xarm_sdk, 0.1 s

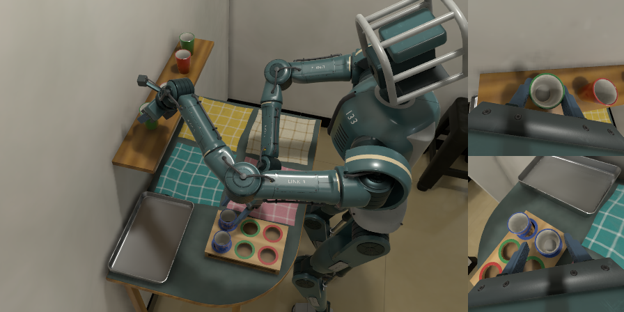R 408 173 864, 45 46 -77, 72 -70 1, 70. L 698 75 1151, 62 -19 -76, -29 -96 0, 54. Base. Camera 239 876 2064, 14 -61 -78, -97 -26 2
right.set_servo_cartesian([407.9, 173.3, 864.2, 179.6, -39.7, 46.2])
right.set_gripper_position(543)
left.set_servo_cartesian([698.1, 74.9, 1150.6, 179.7, -40.2, -16.9])
left.set_gripper_position(415)
base.move(0.0, 0.0, 0.0)

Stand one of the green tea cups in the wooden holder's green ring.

right.set_servo_cartesian([405.3, 167.5, 884.2, 179.5, -39.7, 46.3])
left.set_servo_cartesian([686.5, 78.0, 1151.6, 179.7, -40.1, -17.0])
left.set_gripper_position(389)
base.move(-0.1, -0.1, 0.0)
